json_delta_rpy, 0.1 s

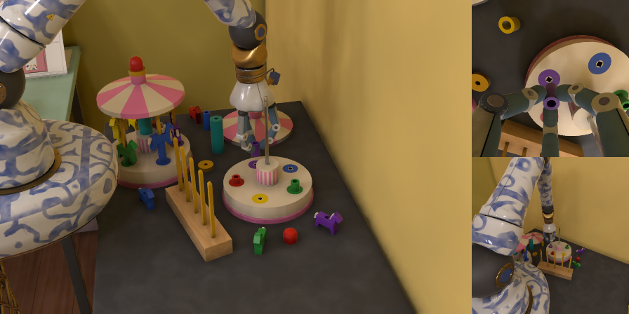R 513 148 93, 2 -5 -100, 28 -96 6, 14, tips 0 -14 147, 13 7 146, -14 8 146. Base. Camera 313 -905 759, 12 83 -55, 98 -18 -4

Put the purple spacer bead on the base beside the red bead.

{"arm": {"position": {"x": -0.2, "y": 0.0, "z": -5.0}, "rotation": {"roll": 0.0, "pitch": 0.5, "yaw": 0.0}, "grip": 0.00}}
